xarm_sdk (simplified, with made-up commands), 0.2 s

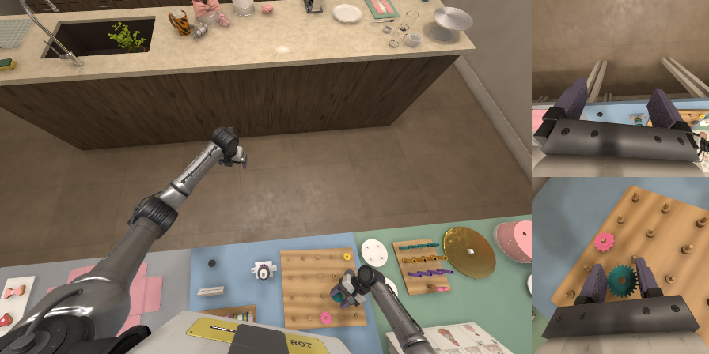R 70 -323 85, -60 50 -62, 64 77 0, 46. L 543 202 272, 0 0 -100, 0 -100 0, 94. Base. Camera 215 8 1002, 36 5 -93, 15 -99 0
right.set_servo_cartesian([69.9, -323.3, 84.8, 179.9, -51.7, 140.3])
right.set_gripper_position(420)
left.set_servo_cartesian([542.5, 201.6, 272.5, 180.0, 0.0, 0.0])
left.set_gripper_position(850)
base.move(0.0, 0.0, 0.0)

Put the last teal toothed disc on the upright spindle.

right.set_servo_cartesian([75.4, -280.8, 114.0, 179.8, -50.3, 140.4])
right.set_gripper_position(388)
left.set_servo_cartesian([542.5, 201.9, 272.6, 180.0, 0.0, 0.0])
base.move(-0.1, 0.3, 0.0)
